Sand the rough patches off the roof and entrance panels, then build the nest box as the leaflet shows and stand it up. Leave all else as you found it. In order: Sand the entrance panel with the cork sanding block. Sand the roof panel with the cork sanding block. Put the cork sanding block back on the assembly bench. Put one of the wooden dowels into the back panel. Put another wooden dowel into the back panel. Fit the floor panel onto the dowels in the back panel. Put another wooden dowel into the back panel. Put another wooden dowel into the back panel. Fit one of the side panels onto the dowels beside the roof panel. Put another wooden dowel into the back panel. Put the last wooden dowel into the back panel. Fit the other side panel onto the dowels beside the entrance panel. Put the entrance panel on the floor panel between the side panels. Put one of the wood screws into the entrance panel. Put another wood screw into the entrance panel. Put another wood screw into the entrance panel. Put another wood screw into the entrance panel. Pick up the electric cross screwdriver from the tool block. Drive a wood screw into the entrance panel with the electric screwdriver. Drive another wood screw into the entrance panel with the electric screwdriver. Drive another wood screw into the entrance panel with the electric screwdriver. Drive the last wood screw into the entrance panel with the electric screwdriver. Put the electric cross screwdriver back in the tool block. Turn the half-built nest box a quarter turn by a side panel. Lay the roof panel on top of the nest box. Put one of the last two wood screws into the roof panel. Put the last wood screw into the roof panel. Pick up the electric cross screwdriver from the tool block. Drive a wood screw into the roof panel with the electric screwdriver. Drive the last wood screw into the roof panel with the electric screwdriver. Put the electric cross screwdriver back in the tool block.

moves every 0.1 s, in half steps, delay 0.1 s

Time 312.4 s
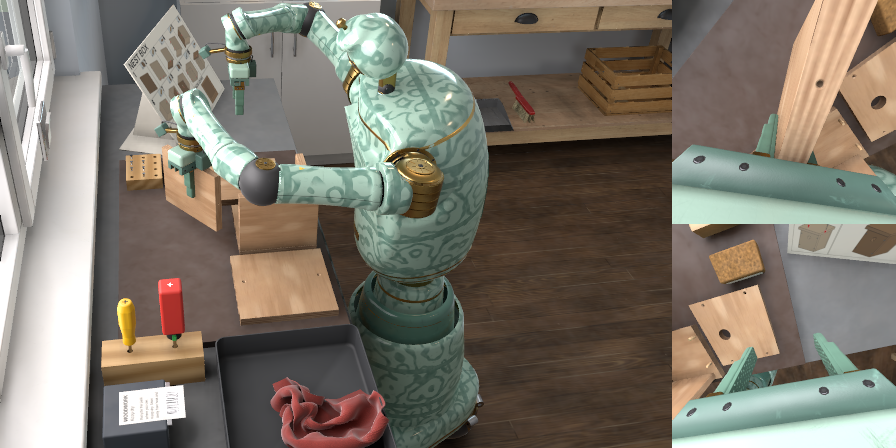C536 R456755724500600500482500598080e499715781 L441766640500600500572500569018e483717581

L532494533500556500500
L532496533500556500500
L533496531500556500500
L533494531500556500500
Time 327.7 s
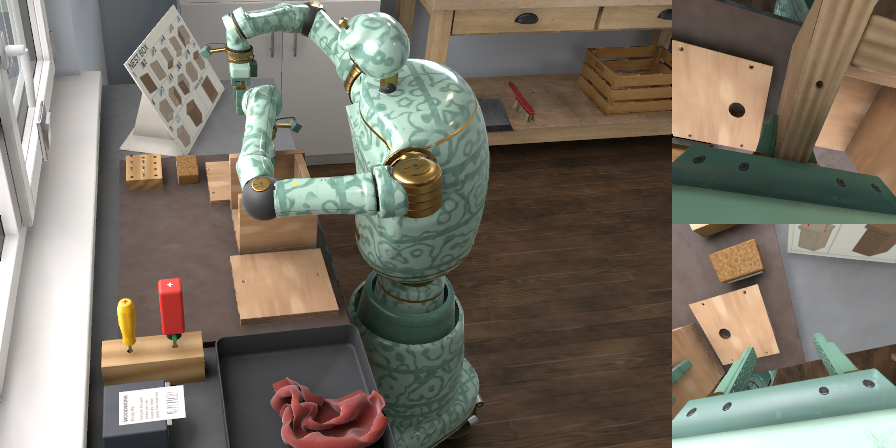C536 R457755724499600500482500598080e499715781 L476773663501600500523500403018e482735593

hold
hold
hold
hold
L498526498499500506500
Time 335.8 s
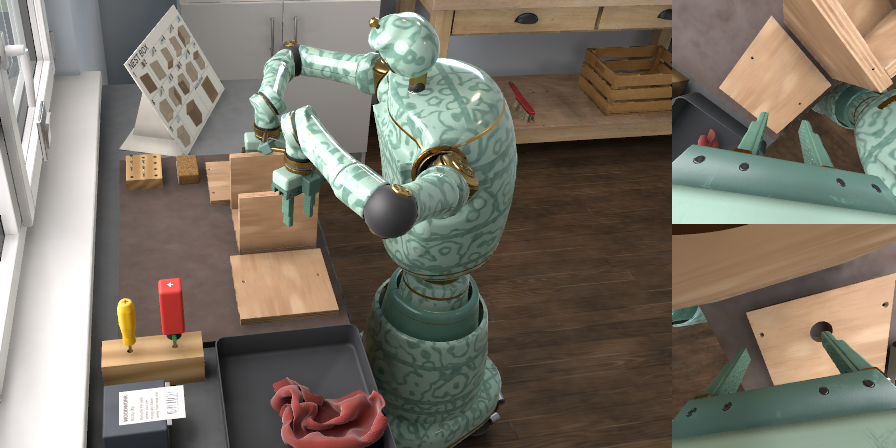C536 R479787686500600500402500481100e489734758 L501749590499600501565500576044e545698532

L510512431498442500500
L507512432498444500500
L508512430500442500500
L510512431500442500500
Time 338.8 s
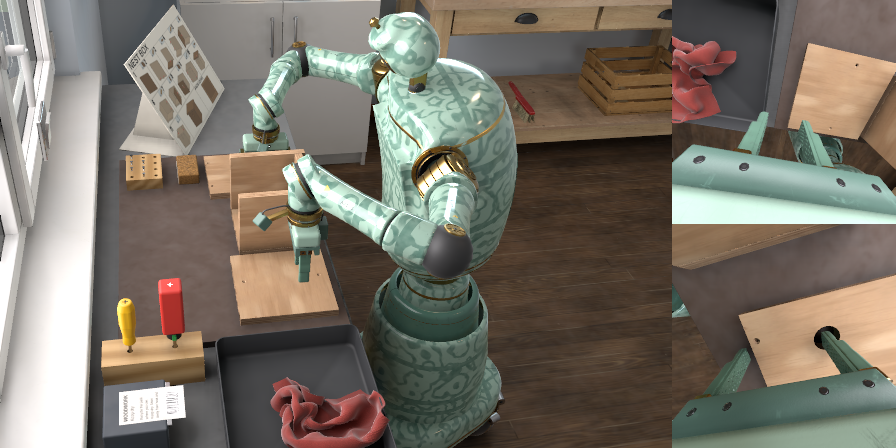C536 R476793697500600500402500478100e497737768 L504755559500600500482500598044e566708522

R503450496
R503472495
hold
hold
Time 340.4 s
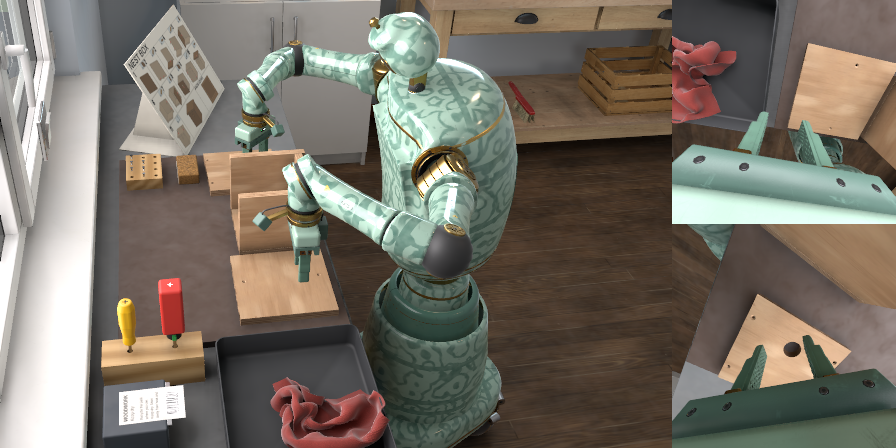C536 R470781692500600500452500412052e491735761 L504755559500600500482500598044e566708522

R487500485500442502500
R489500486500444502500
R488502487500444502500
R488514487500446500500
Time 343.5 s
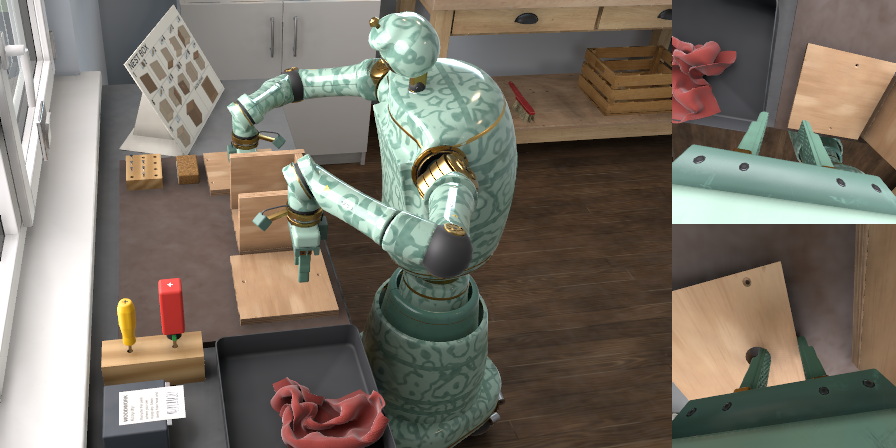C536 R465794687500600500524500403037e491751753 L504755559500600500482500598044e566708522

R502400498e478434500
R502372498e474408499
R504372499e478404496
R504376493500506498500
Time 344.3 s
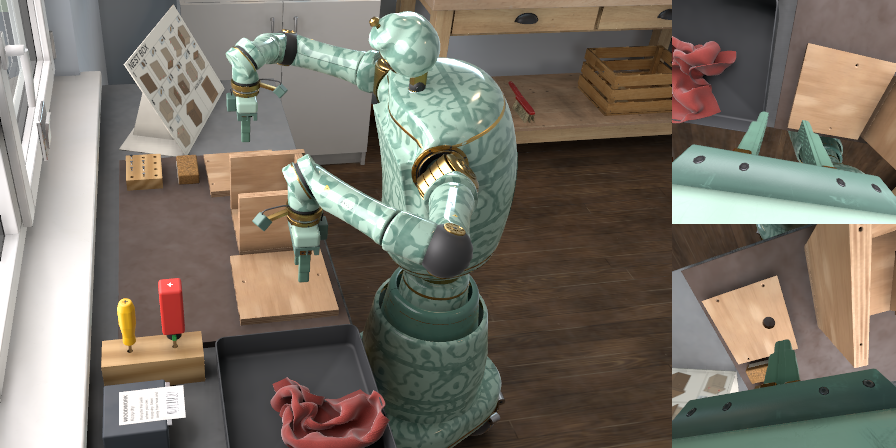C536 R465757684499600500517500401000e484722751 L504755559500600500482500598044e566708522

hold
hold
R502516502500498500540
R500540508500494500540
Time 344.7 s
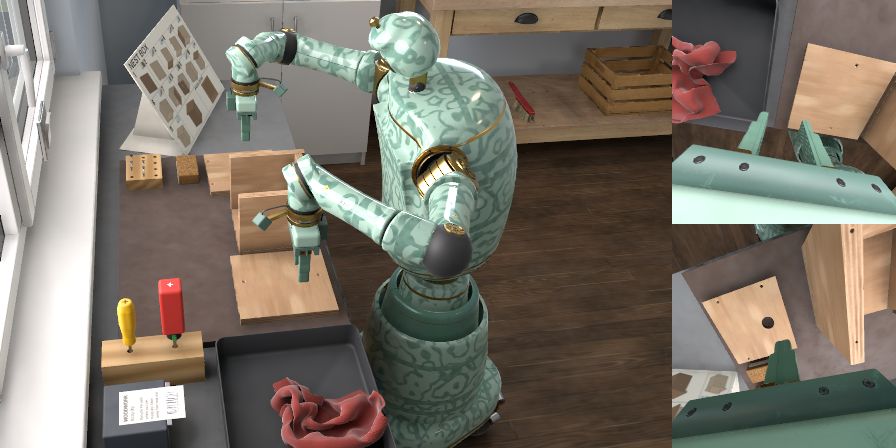C536 R465756684499600500516500401000e484723750 L504755559500600500482500598044e566708522

R500574510500492500540
R500598510500492500515
R500612510500492500500
R498606508500494500500
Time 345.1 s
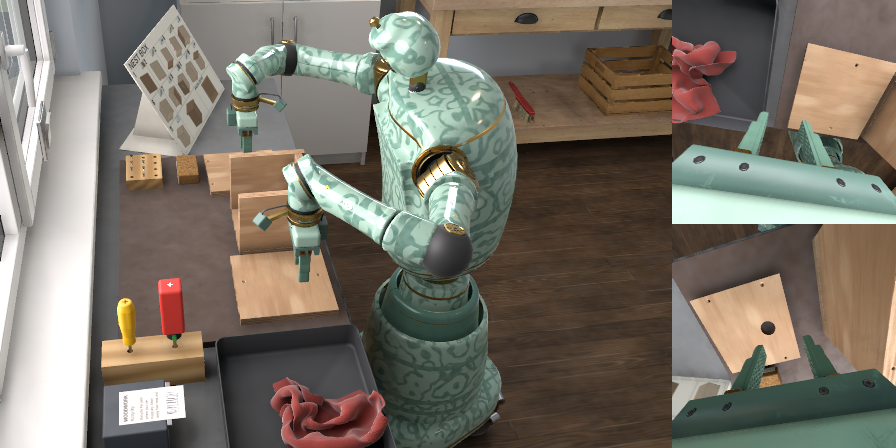C536 R465773685500600500522500402052e487738753 L504755559500600500482500598044e566708522

R501568506e516558501
R502524502
hold
hold
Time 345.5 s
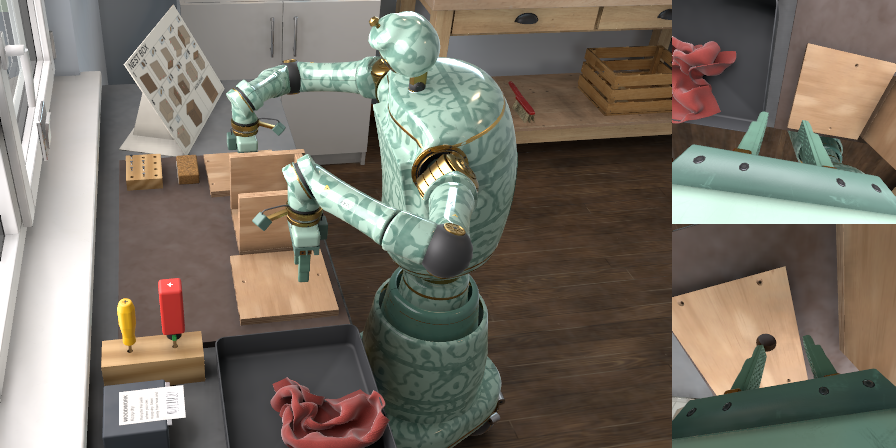C536 R465785686500600500524500403052e489745753 L504755559500600500482500598044e566708522

R502524498
R503548495500498502500
R503548496
R502534498
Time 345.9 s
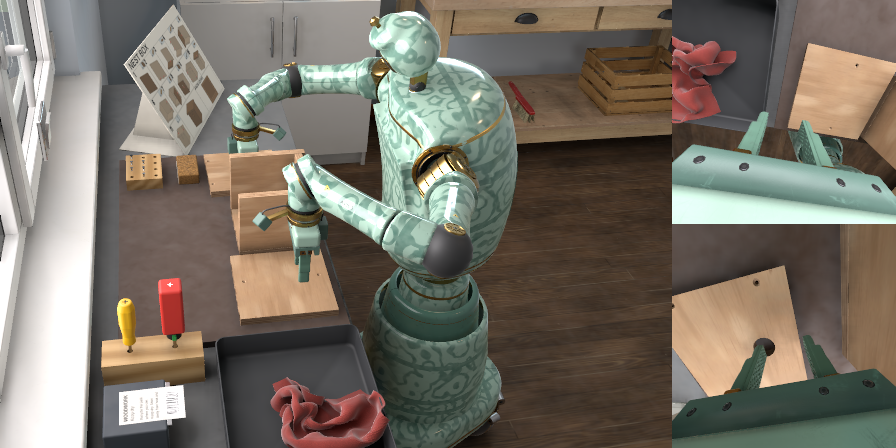C536 R465791686500600500524500403052e490750752 L504755559500600500482500598044e566708522

R500522500
R500516500
R500508502
hold
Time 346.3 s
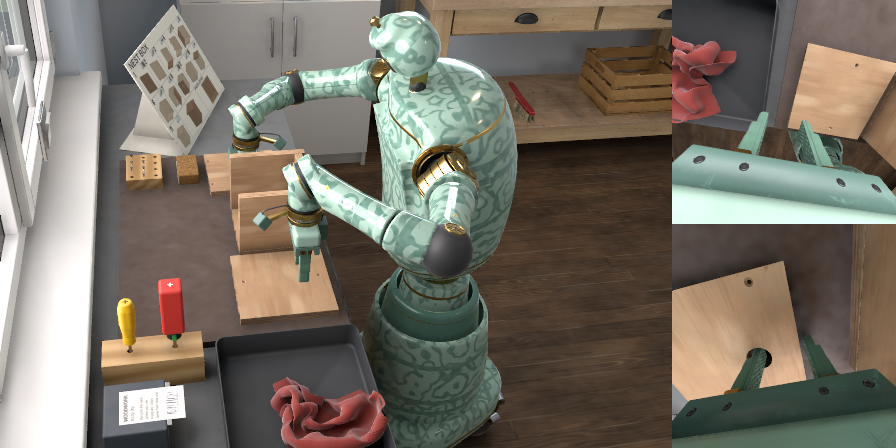C536 R466795686499600500524500403052e491752752 L504755559500600500482500598044e566708523

R500508502500500498500
hold
hold
hold
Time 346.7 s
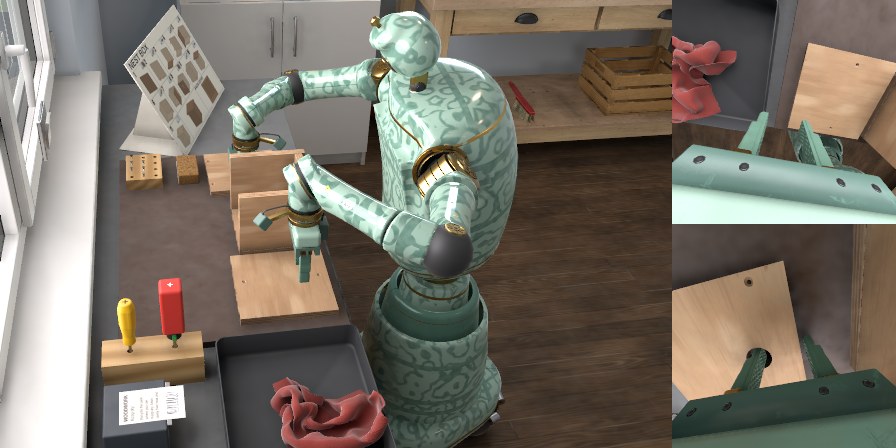C536 R465795686500600501524501403052e491752752 L504755559500600500482500598044e566708522

R500502500498500502460
R500500498498500502460
R502498498498500500460
hold
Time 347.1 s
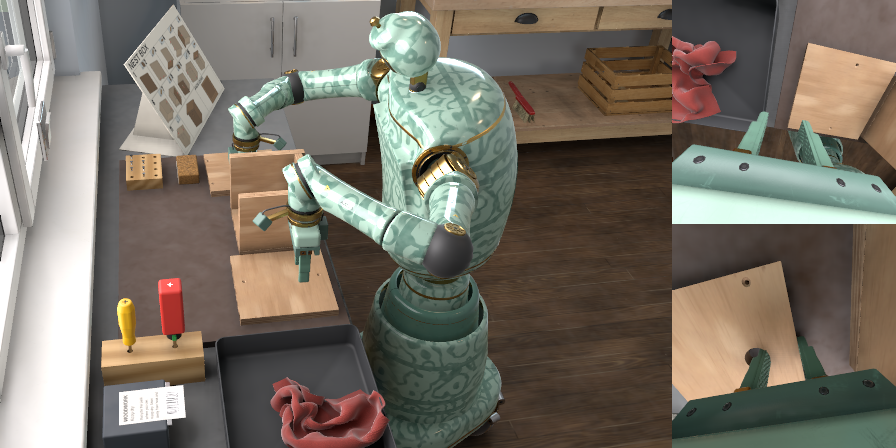C536 R465795685499600501524501403037e491752752 L504755559500600500482500598044e566708522

hold
hold
hold
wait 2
R500490500
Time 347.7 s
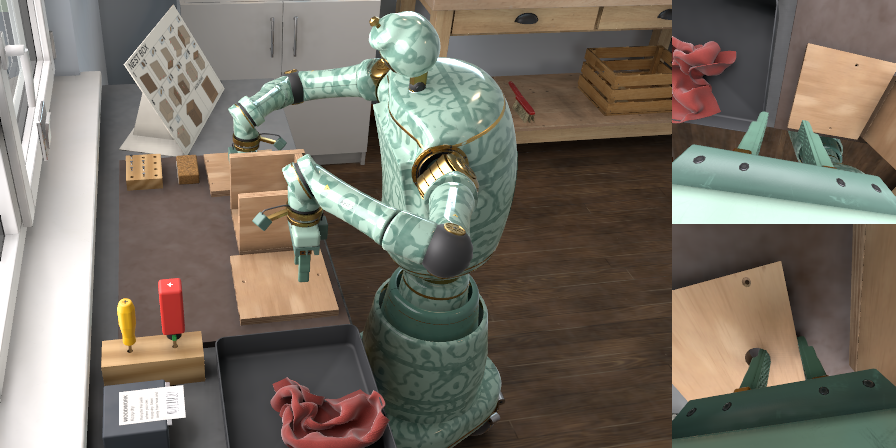C536 R466795685499600500524501403037e491752752 L504755559500600500482500598044e566708522

R500480500
R500468500
R502464500
R502472500
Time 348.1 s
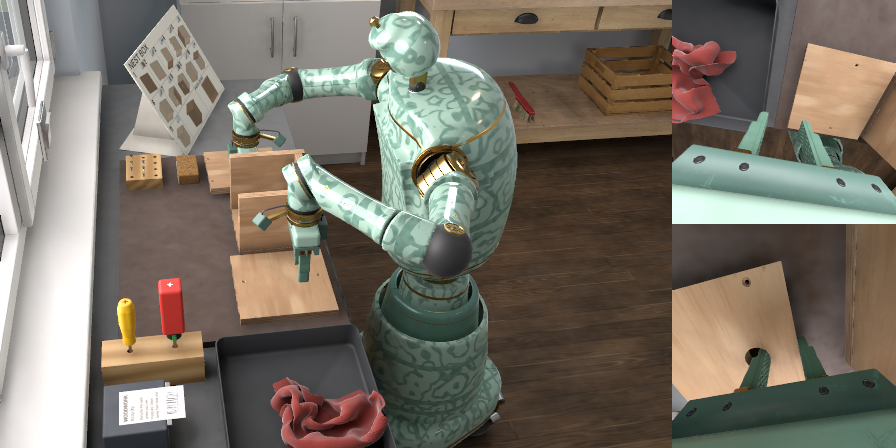C536 R465791685500600499524499403037e490749752 L504755559500600500482500598044e566708522

hold
hold
hold
R502484500
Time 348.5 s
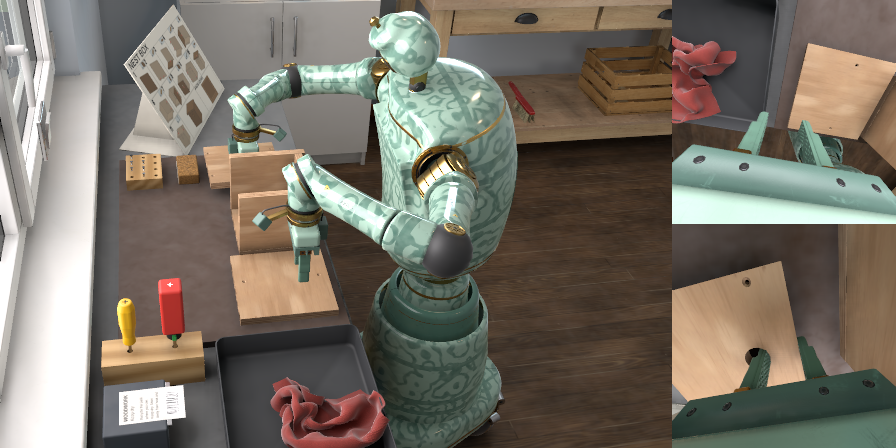C536 R465789685500600499524499403037e489748752 L504755559500600500482500598044e566708522

R502468500504500501500
R502444500
R502422500
R502408500
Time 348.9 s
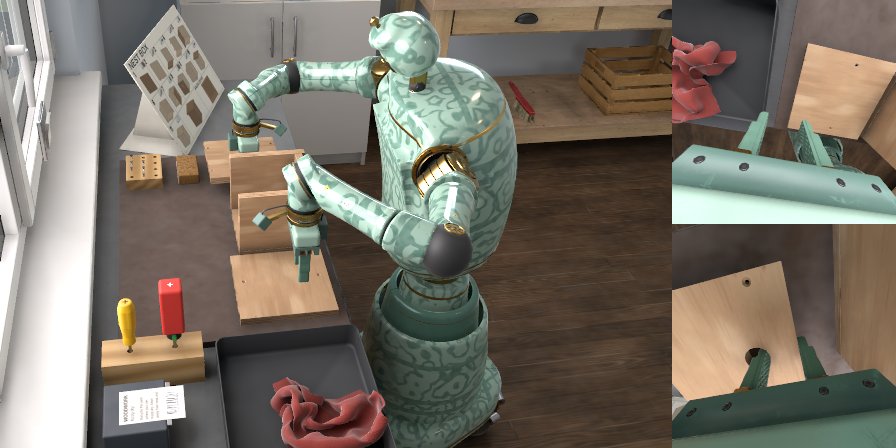C536 R466781685500600500524500403037e487739752 L504755559500600500482500598044e566708522

R502406498
R505408495500504500500
R508410491500508500500e492436490
R514420480502520500500e491440484
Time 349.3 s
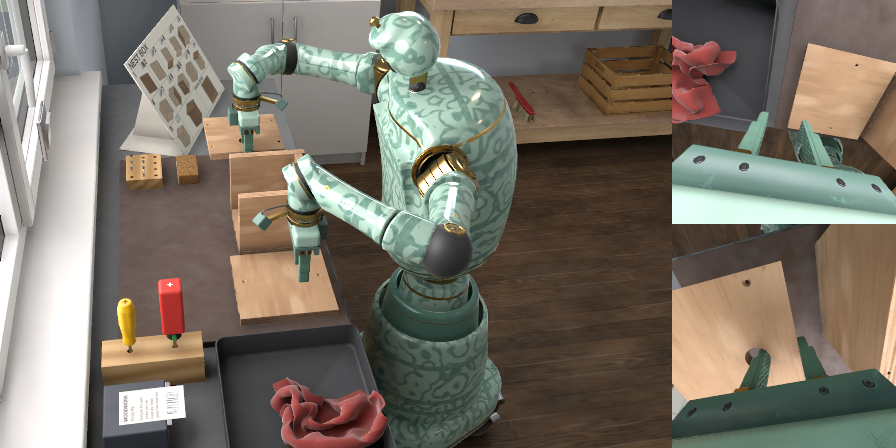C536 R466762685500600500522500402037e485725751 L504755559500600500482500598044e566708523

R519436467502530500500e491440476
R520456461502536500500e492444470
R520470459500538500500e494454470
R522482462500538500500
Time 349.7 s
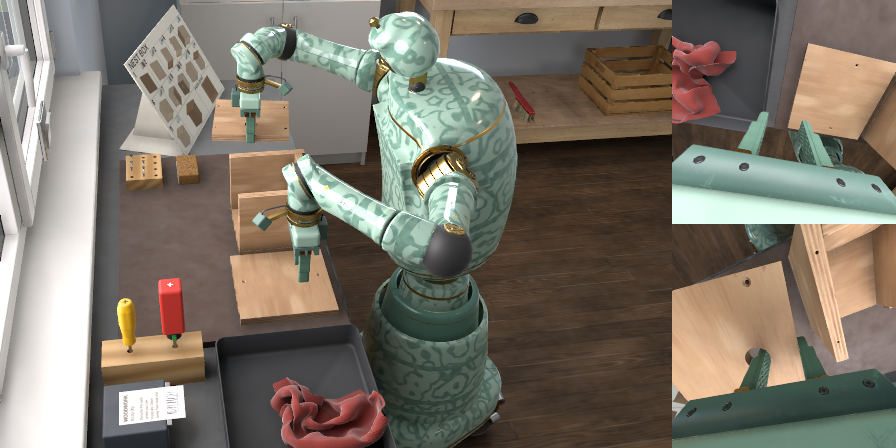C536 R469751678500600500499500400037e483714746 L504755559500600500482500598044e566708522

R522488462502538500500
R522492462502538500500
R520492461500538500500
R522492462500538500500
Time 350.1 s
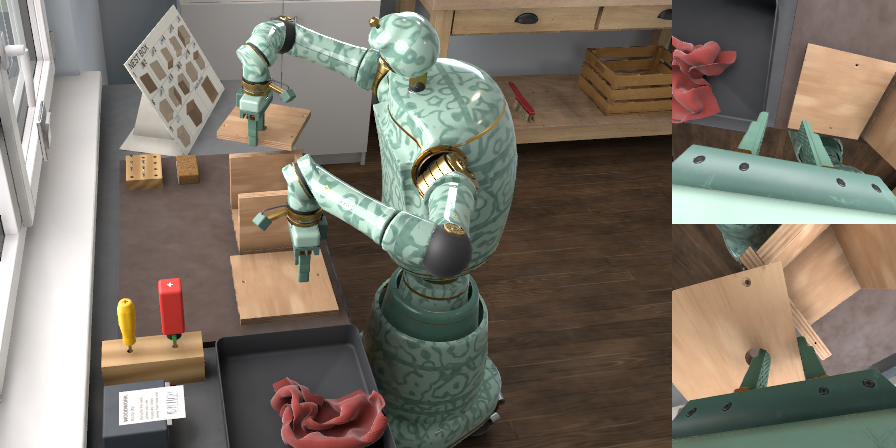C536 R473749670499600500470500404037e482708739 L504755559500600500482500598044e566708522

R522492462502536500500
R522492462502536500500
R522492462500538498500
R522494462500538498500
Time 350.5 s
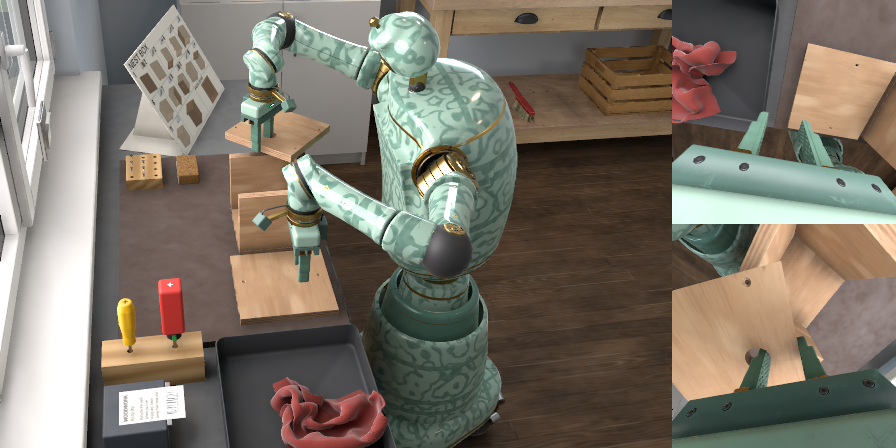C536 R477748661498600500445499417037e482702732 L504755559500600500482500598044e566708522

R522494462502538498500
R522492462502536500500
R522492462500538500500
R522492463500538498500
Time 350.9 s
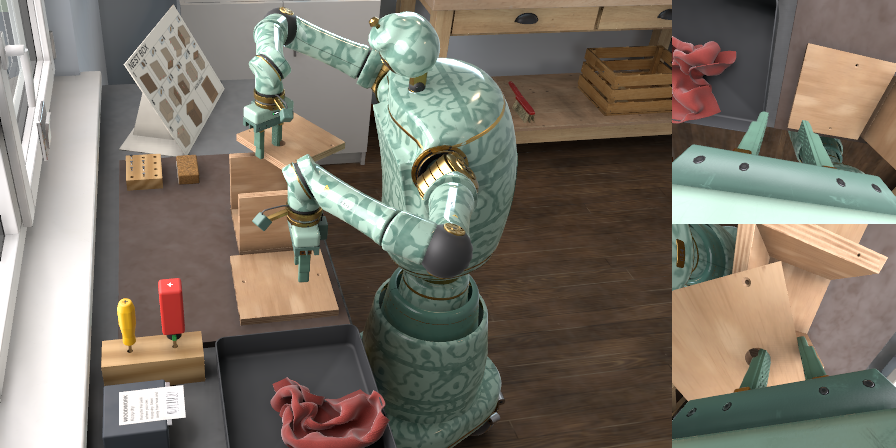C536 R481748653498600501424499435037e483696724 L504755559500600500482500598044e566708522

R522492463500538498500
R522492462500536498500
R522494462500536498500
R522500463500536498500
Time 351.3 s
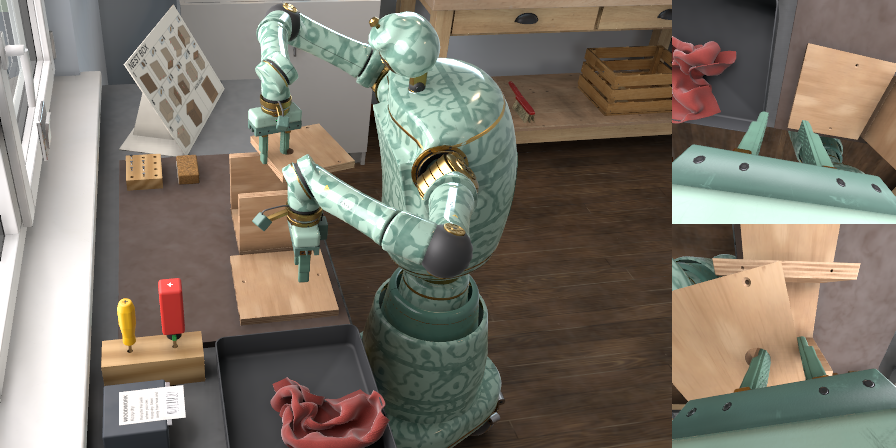C536 R485747645499600501408499460037e485690716 L504755559500600500482500598044e566708522

R518508469500530500500
R512506482500518500500
hold
hold
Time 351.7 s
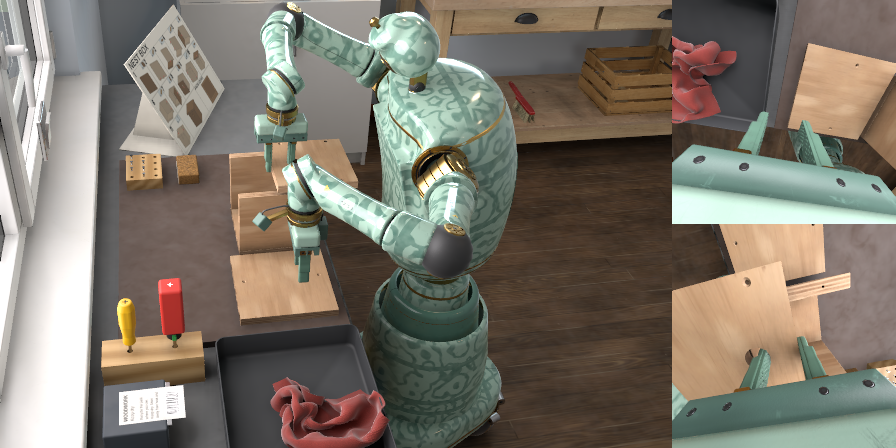C536 R488748639498600502403498478037e486688711 L504755559500600500482500598044e566708522

hold
R477498502501500496500
R453502503
R440504504501500496500
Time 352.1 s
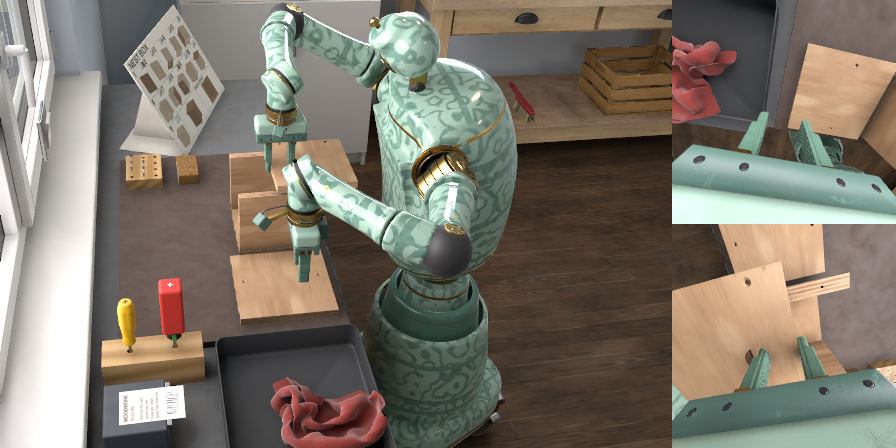C536 R486748639498600502403499477037e486689711 L504755559500600500482500598044e566708522

R442504505
R442502503500500498500
R444502503500500498500
R456510504
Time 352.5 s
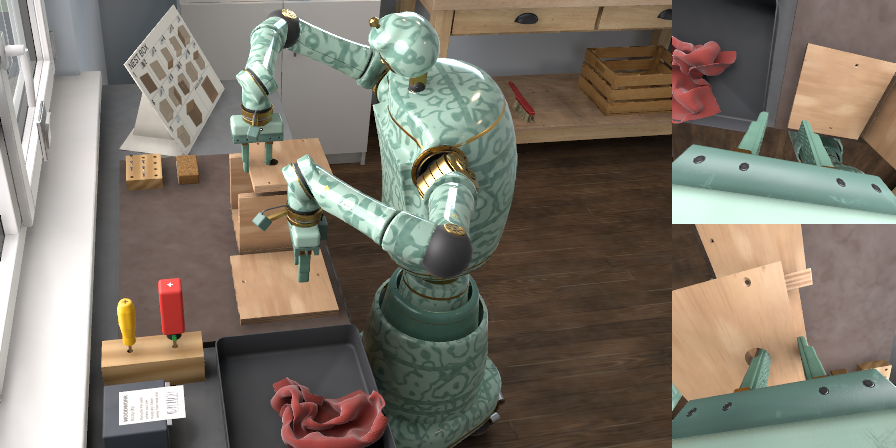C536 R472750640500600502403501477037e483695711 L504755559500600500482500598044e566708522

R473514503
R489510502
R498502500500500498500
hold
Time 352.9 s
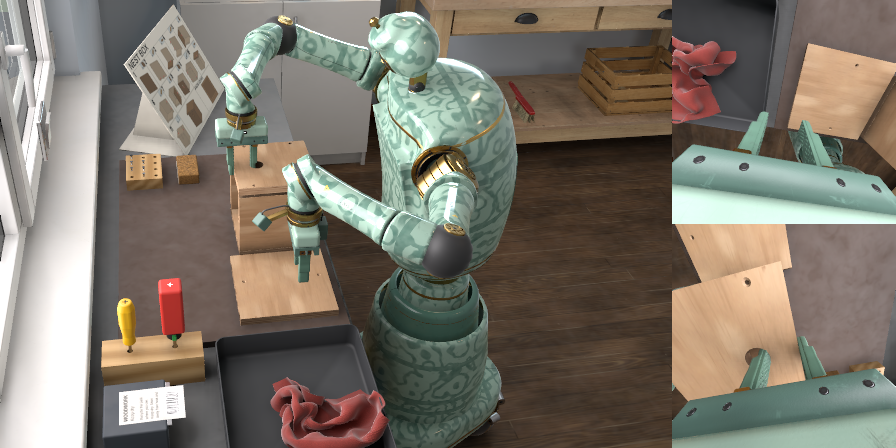C536 R467753641500600502403501477037e482697711 L504755559500600500482500598044e566708522

R502496500
hold
R502500502
R502504502502500500500
R502504500
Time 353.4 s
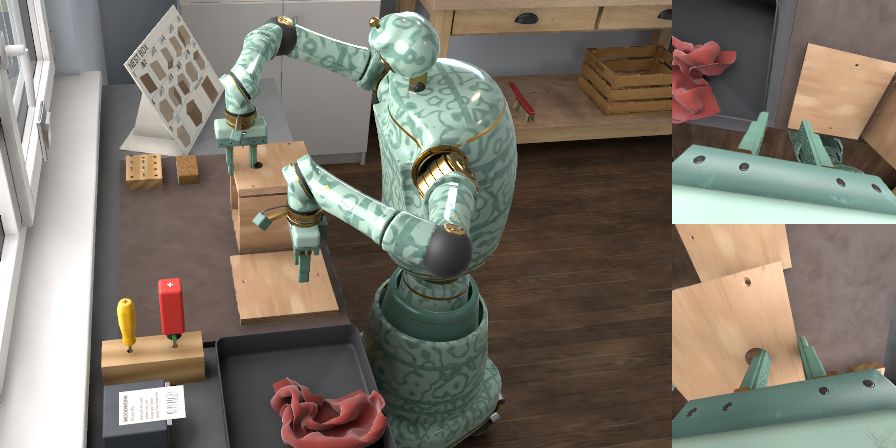C536 R467753641500600502403501477037e482697710 L504755559500600500482500598044e566708522

hold
hold
hold
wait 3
R502500502500500498512
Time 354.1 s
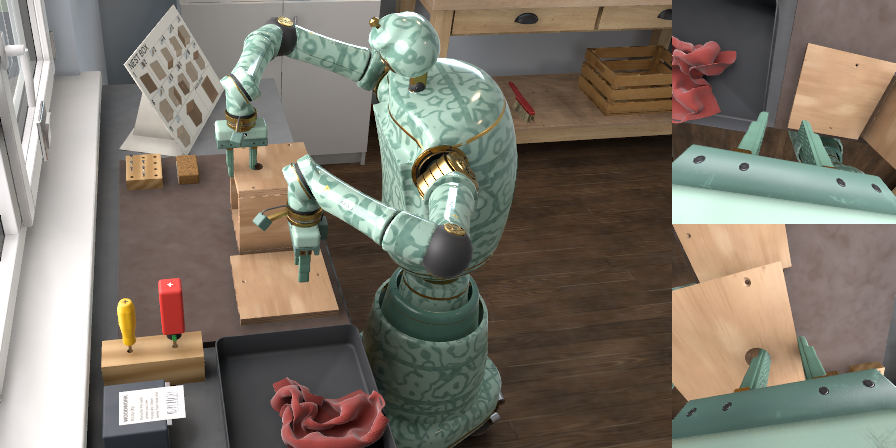C536 R467754641500600503403500477037e482697710 L504755559500600500482500598044e566708522

R502502502498500500500
hold
R502486500
R502462500
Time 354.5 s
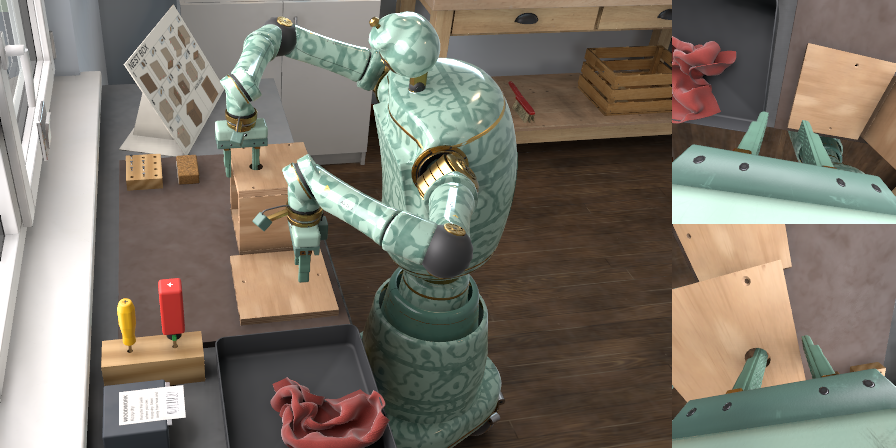C536 R467754641500600502403500477049e482698711 L504755559500600500482500598044e566708522

R504446499
R502444500
R502458500
hold
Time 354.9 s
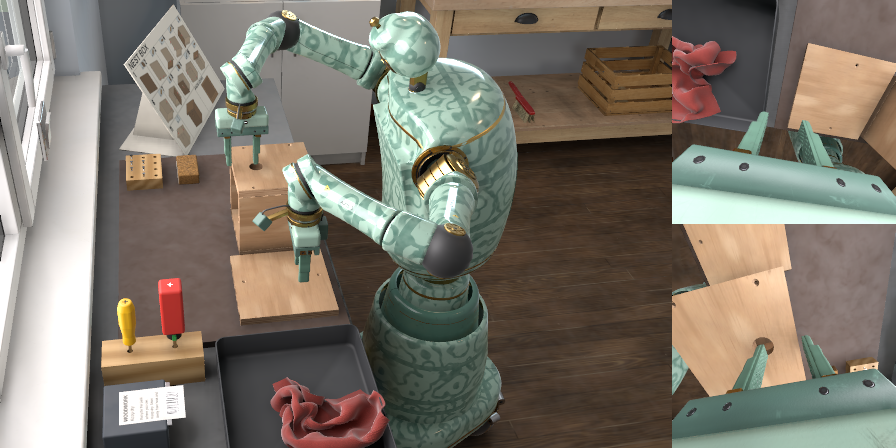C536 R467745641500600502403501477049e484693710 L504755559500600500482500598044e566708522

hold
hold
R500504500
R500526500
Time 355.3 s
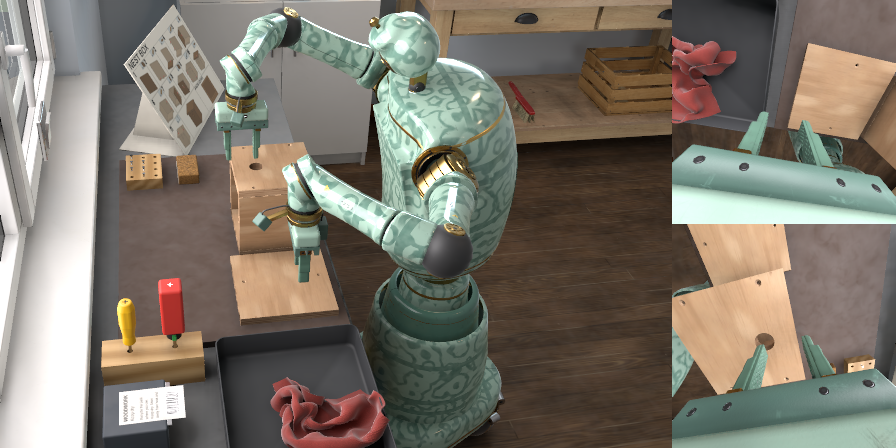C536 R467743641500600502403501477049e485691710 L504755559500600500482500598044e566708522

R500550502
R500554502
R500540502
R502520500
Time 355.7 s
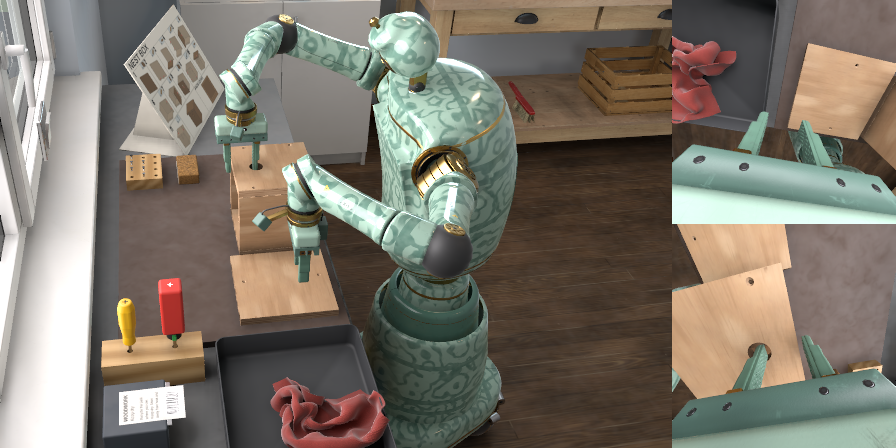C536 R467753641500600502403501477049e482697711 L504755559500600500482500598044e566708522

hold
hold
R500500500500500500460
R500500500500500500460
R502498500500500502460
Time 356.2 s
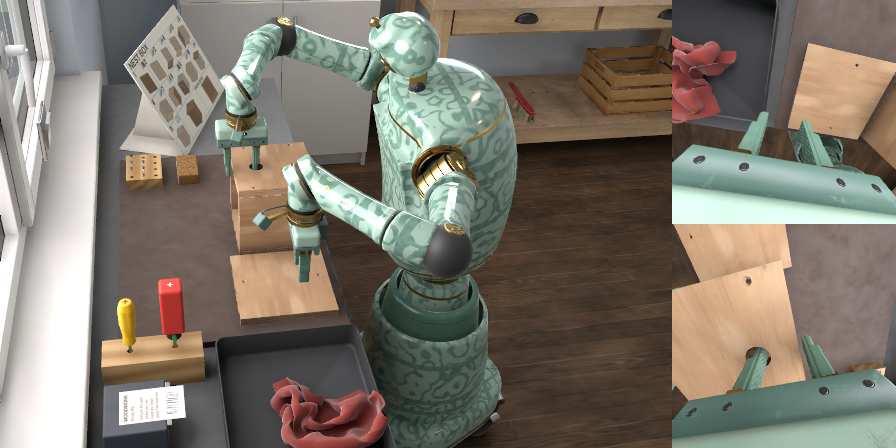C536 R467753641500600502403501477040e482698711 L504755559500600500482500598044e566708522

hold
hold
hold
hold
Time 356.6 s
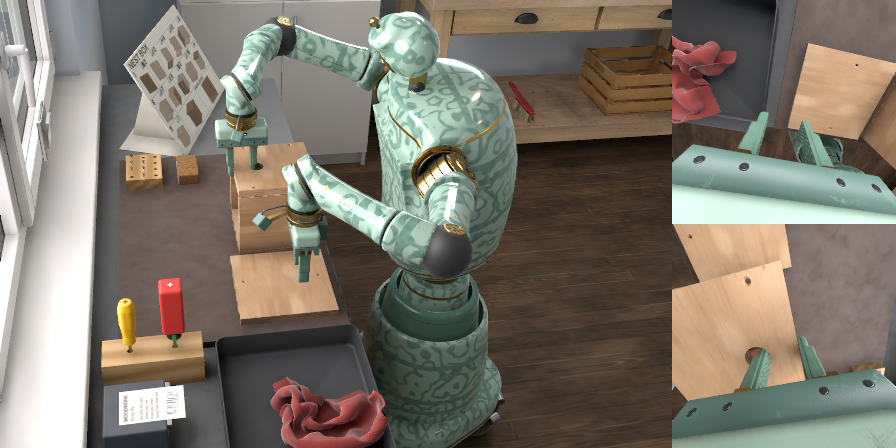C536 R467753641500600502403500477037e482698711 L504755559500600500482500598044e566708522

hold
hold
hold
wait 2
R500494500
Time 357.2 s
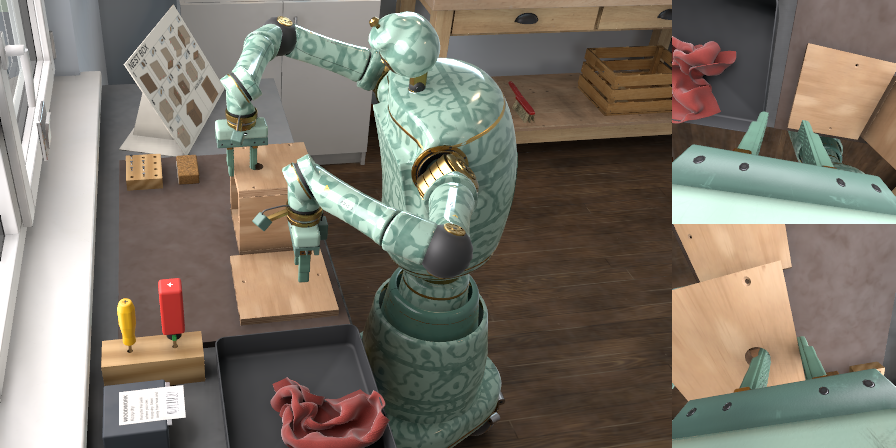C536 R467753641500600502403500477037e482698711 L504755559500600500482500598044e566708522

R500492500
R502492498
hold
R502500498
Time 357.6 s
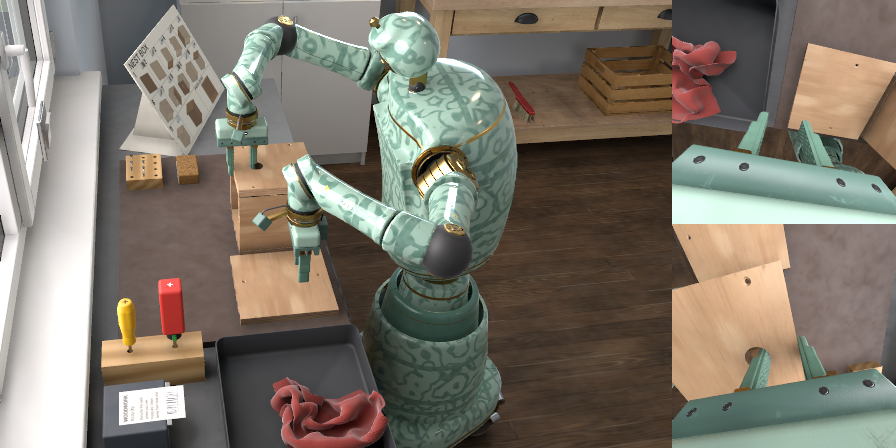C536 R467753640498600502403499477037e482697711 L504755559500600500482500598044e566708522

R502506500
hold
hold
R502498500502502498500
R502498500501502496500
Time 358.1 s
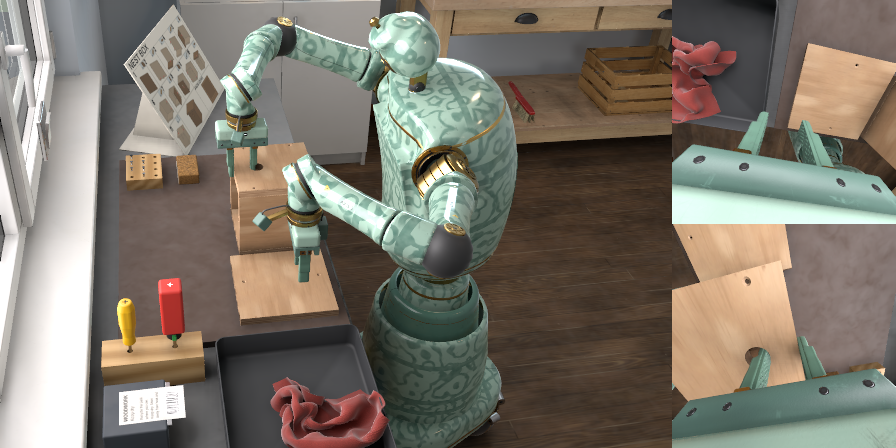C536 R467753640500600502403500477037e482698710 L504755559500600500482500598044e566708522

R502502502
R502506502
hold
hold
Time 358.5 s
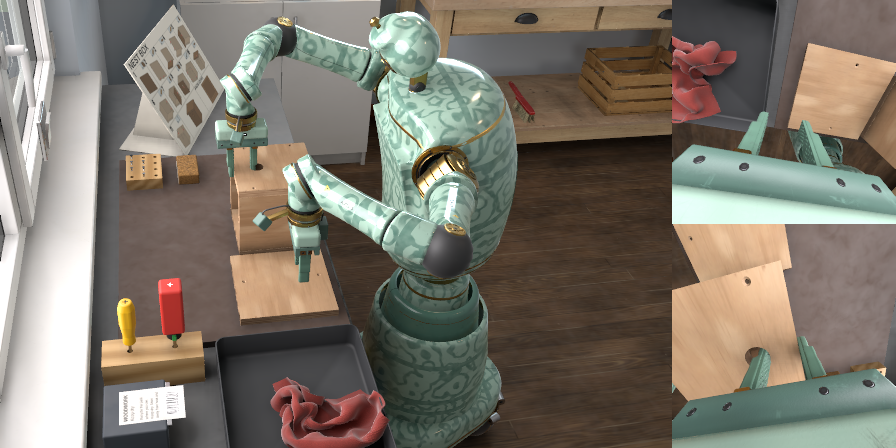C536 R467753640500600502402501478037e482698710 L504755559500600500482500598044e566708522

hold
R502506502501500496512
R502504502
R502498500
hold
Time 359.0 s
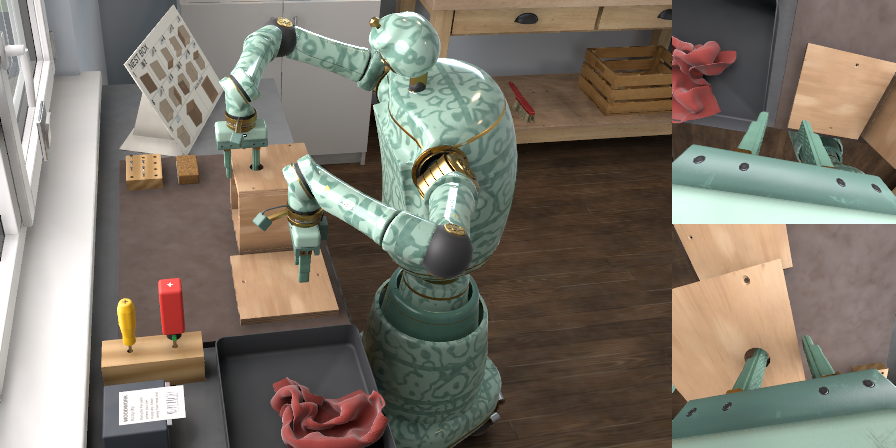C536 R467754641502600503402502478049e482698710 L504755559500600500482500598044e566708522

R502492500
R502476500
R502456500
R502444500
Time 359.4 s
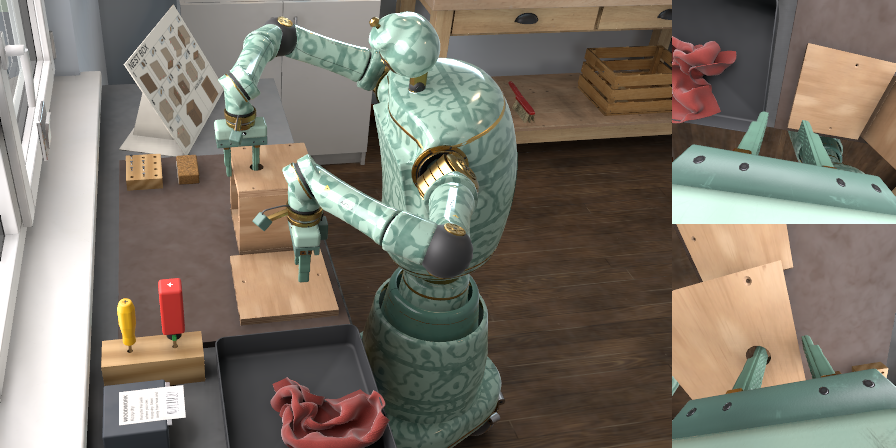C536 R467751640502600503402502478049e483695710 L504755559500600500482500598044e566708522

R502446500
R502466500
R502488500
hold
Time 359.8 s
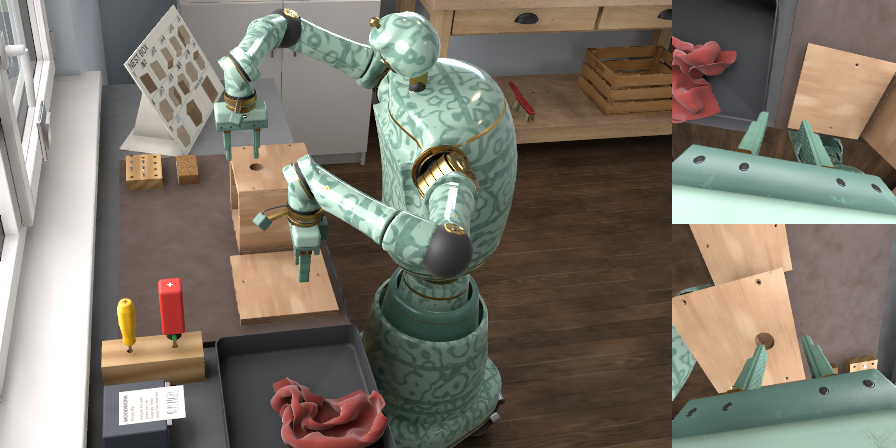C536 R467742640502600503402502478049e485691709 L504755559500600500482500598044e566708522

hold
B500497504
B498490517
B497480534
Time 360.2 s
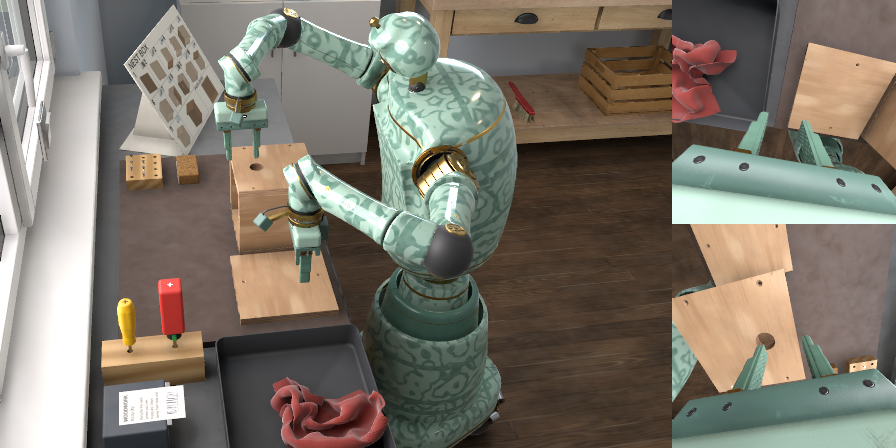C536 R467742640502600503403503477049e485691709 L505755559500600500481500598044e566708523

B496470549
B495462561
B495459567
R501498503 B495459566
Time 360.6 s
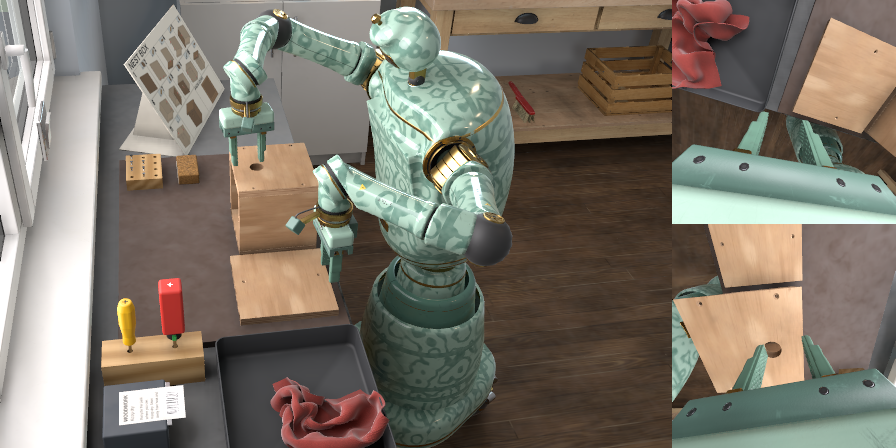C536 R472742634501600503408502460049e476691705 L523755561500600500464500593044e591708536

B495462561
B496469550
B497479534
B498490517
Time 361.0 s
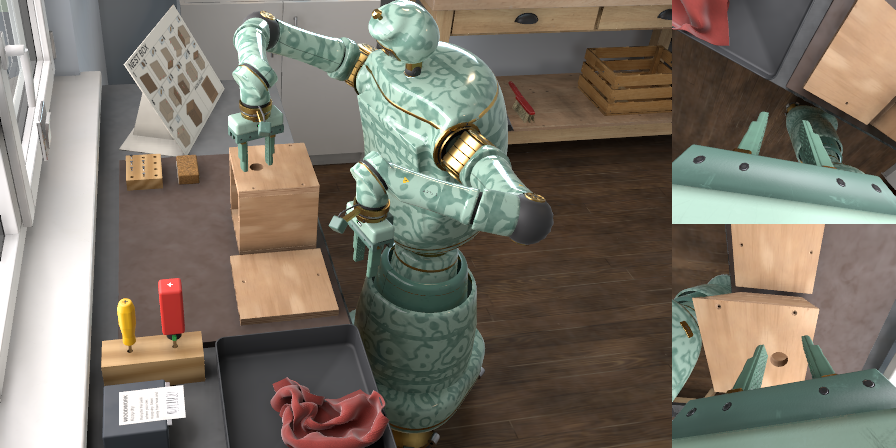C536 R476742631501600503415502448049e471691701 L537755565500600500451500587044e606708549

hold
hold
hold
hold
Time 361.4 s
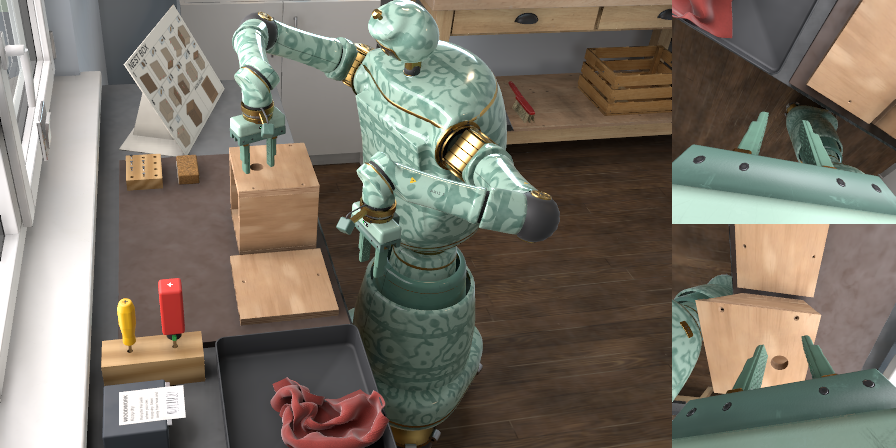C536 R477742630501600503415502447049e470691700 L539755566500600500450500587044e609708552

R483474513497514501471
R463456527496528500500
R443480541494542499500
R429520549491550499500
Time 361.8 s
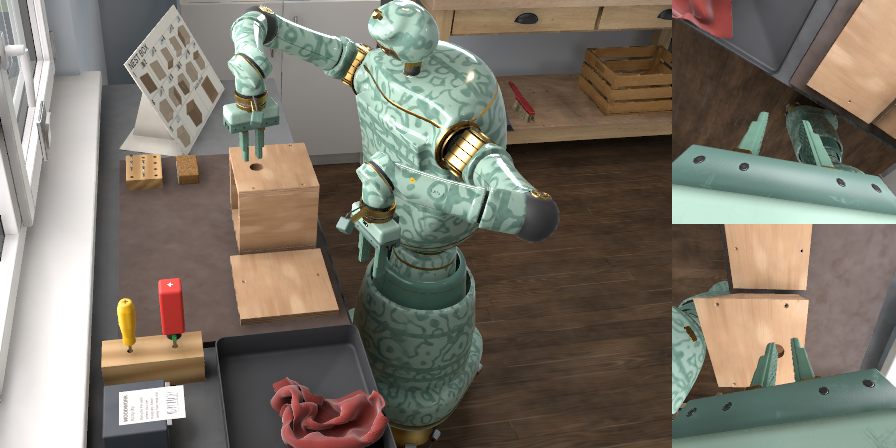C536 R470737635501600500407501463020e469688707 L539755566500600500450500587044e609708552

R420544552491556499500
R422544553491556499500
R424542553491554499500
R423542552491554499500
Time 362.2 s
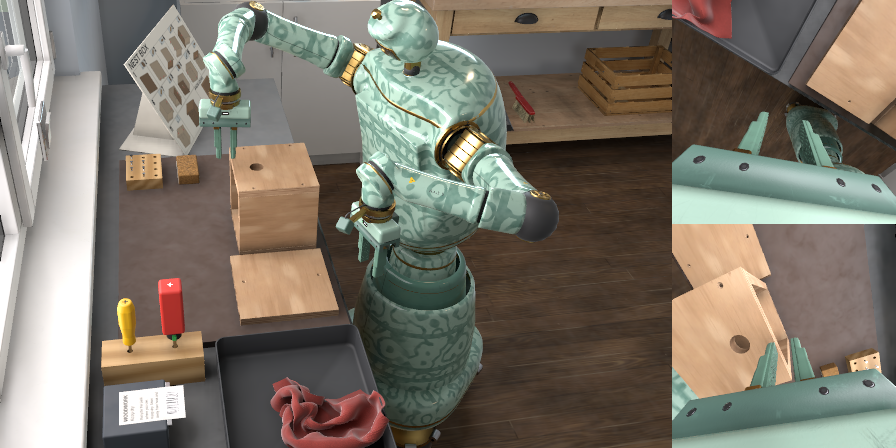C536 R454746646500600493400500502020e463693722 L539755566500600500450500587044e609708552

R420546552492556502500
R419546554492556502500
R421544555491556504500
R421542555492556505500
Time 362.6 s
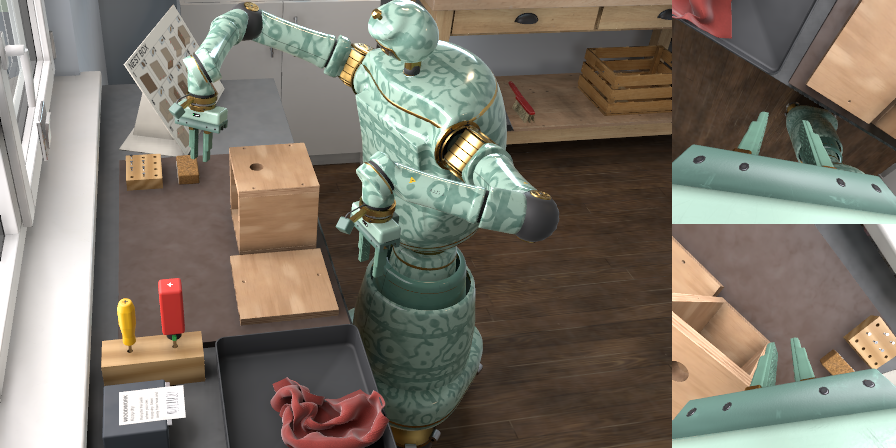C536 R437756657494599488409500542020e460699734 L538755566500600500450500587044e609708552

R421542555492556505500
R419544554492556505500
R419544554494556506500e498516527
R420544557495556509500e498514520
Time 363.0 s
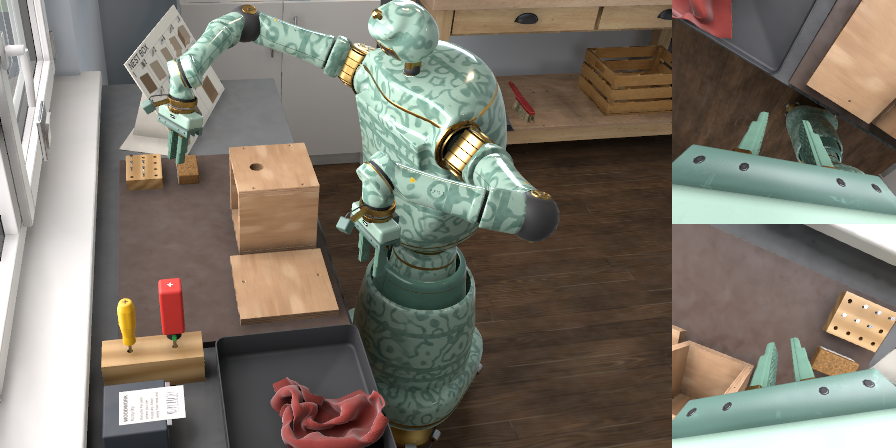C536 R421766669485598488434500575020e459704741 L538755566500600500450500587044e609708552

R420542557495556509500e499516521
R422544556493554508500
R427554552494550506500
R437558544496544507500
